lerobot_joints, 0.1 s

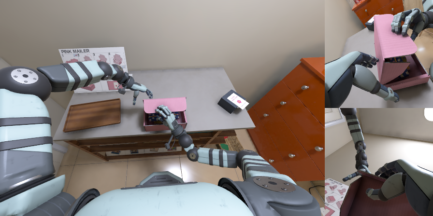R joints 27 35 94 100 -58 -23 -133, 444 -4 974, 69 72 -9, 15 -1 99, 39, tips 13 15 104, 18 64 105, 2 70 104, -10 72 101. L joints 112 21 42 77 15 -45 -73, 529 72 974, -31 -2 -95, -33 94 8, 81, tips 12 11 103, 17 -88 104, 3 -89 105, -10 -90 102. Torso joints 776. Base. Head -4 56. Camera 125 -5 1497, 56 -4 -83, -7 -100 0
{"right_j1.pos": 26.6, "right_j2.pos": 35.0, "right_j3.pos": 93.5, "right_j4.pos": 100.5, "right_j5.pos": -58.0, "right_j6.pos": -22.9, "right_j7.pos": -132.9, "right_grip.pos": 48, "right_thumb_x.pos": 12.8, "right_thumb_y.pos": 15.3, "right_thumb_z.pos": 104.2, "right_index_x.pos": 17.5, "right_index_y.pos": 63.7, "right_index_z.pos": 104.9, "right_middle_x.pos": 1.7, "right_middle_y.pos": 69.8, "right_middle_z.pos": 103.8, "right_ring_x.pos": -9.7, "right_ring_y.pos": 71.9, "right_ring_z.pos": 100.9, "left_j1.pos": 112.2, "left_j2.pos": 20.9, "left_j3.pos": 42.0, "left_j4.pos": 77.2, "left_j5.pos": 14.5, "left_j6.pos": -44.6, "left_j7.pos": -73.0, "left_grip.pos": 100, "left_thumb_x.pos": 12.4, "left_thumb_y.pos": 10.5, "left_thumb_z.pos": 103.2, "left_index_x.pos": 17.1, "left_index_y.pos": -88.4, "left_index_z.pos": 104.5, "left_middle_x.pos": 3.5, "left_middle_y.pos": -89.4, "left_middle_z.pos": 105.4, "left_ring_x.pos": -10.3, "left_ring_y.pos": -89.9, "left_ring_z.pos": 102.1, "t1.pos": 775.6, "forward.pos": 0.0, "left.pos": 0.0, "turn_left.pos": 0.0, "pan.pos": -4.0, "tilt.pos": 55.9}

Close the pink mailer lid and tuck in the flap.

{"right_j1.pos": 24.7, "right_j2.pos": 35.4, "right_j3.pos": 92.4, "right_j4.pos": 102.5, "right_j5.pos": -58.0, "right_j6.pos": -19.5, "right_j7.pos": -133.2, "right_grip.pos": 45, "right_thumb_x.pos": 12.9, "right_thumb_y.pos": 15.4, "right_thumb_z.pos": 104.3, "right_index_x.pos": 17.3, "right_index_y.pos": 62.3, "right_index_z.pos": 104.9, "right_middle_x.pos": 1.7, "right_middle_y.pos": 64.8, "right_middle_z.pos": 104.8, "right_ring_x.pos": -10.7, "right_ring_y.pos": 64.5, "right_ring_z.pos": 101.5, "left_j1.pos": 114.0, "left_j2.pos": 22.9, "left_j3.pos": 41.8, "left_j4.pos": 83.2, "left_j5.pos": 13.7, "left_j6.pos": -40.7, "left_j7.pos": -74.3, "left_grip.pos": 100, "left_thumb_x.pos": 12.5, "left_thumb_y.pos": 10.8, "left_thumb_z.pos": 103.6, "left_index_x.pos": 18.0, "left_index_y.pos": -89.6, "left_index_z.pos": 103.7, "left_middle_x.pos": 3.5, "left_middle_y.pos": -89.6, "left_middle_z.pos": 105.4, "left_ring_x.pos": -10.3, "left_ring_y.pos": -90.1, "left_ring_z.pos": 102.0, "t1.pos": 775.4, "forward.pos": 0.0, "left.pos": -0.1, "turn_left.pos": 0.0, "pan.pos": -4.0, "tilt.pos": 55.9}
